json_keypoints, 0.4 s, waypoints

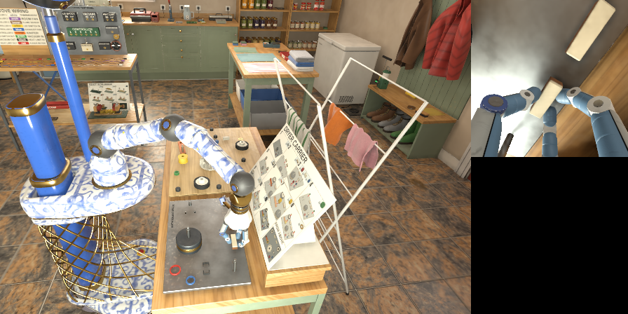R 539 -373 34, -4 0 -100, 100 0 -4, 20, tips 0 -21 147, 14 9 147, -14 9 147. Base. Camera 410 -1040 837, 14 82 -56, 99 -15 4
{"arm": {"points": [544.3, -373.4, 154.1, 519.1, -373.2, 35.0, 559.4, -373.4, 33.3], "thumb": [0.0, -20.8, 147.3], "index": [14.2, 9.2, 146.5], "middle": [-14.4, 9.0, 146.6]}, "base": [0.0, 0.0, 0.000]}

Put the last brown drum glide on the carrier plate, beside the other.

{"arm": {"points": [543.2, -373.4, 148.4, 525.7, -373.4, 29.0, 551.4, -373.5, 28.0], "thumb": [0.0, -13.1, 143.9], "index": [12.1, 4.5, 145.0], "middle": [-12.3, 4.4, 145.2]}, "base": [0.1, 0.0, 0.000]}
